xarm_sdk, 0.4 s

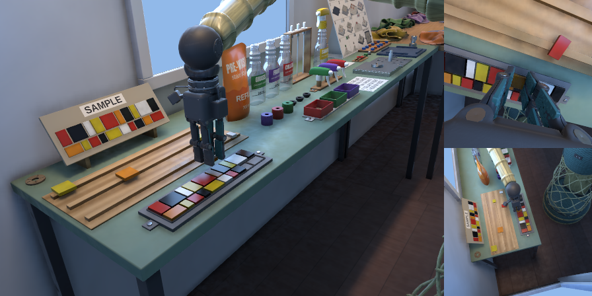R 698 -149 57, 1 0 -100, -58 -81 0, 25. Camera 607 585 414, 8 -90 -43, -100 -5 -7
arm.set_servo_cartesian([698.4, -148.9, 57.0, -179.8, -0.5, -35.5])
arm.set_gripper_position(187)

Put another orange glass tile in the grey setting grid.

arm.set_servo_cartesian([626.2, -166.8, 46.4, -180.0, 0.0, -36.3])
arm.set_gripper_position(157)
